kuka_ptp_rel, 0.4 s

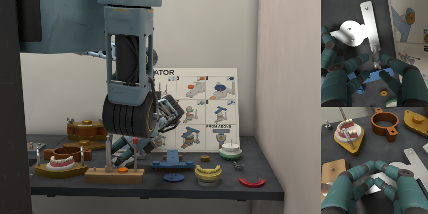R joints 1 -6 -26 82 44 -82 1, 312 95 40, -25 71 -66, 94 34 0, 0, tips 19 -5 130, 19 8 131, -19 6 129, -19 -7 129. L joints 61 30 -89 92 -116 78 87, 439 93 95, 0 0 -100, 93 37 0, 18, tips 18 17 130, 19 -17 131, -19 -17 131, -19 17 131. Torso joints 874. Base. Camera -428 -743 398, 73 65 -19, 66 -75 -1

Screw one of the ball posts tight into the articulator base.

L: PTP_REL {A1 -4.86, A2 1.14, A3 7.04, A4 -0.74, A5 -3.03, A6 2.77, A7 43.92}
L: GRIP(18.6)
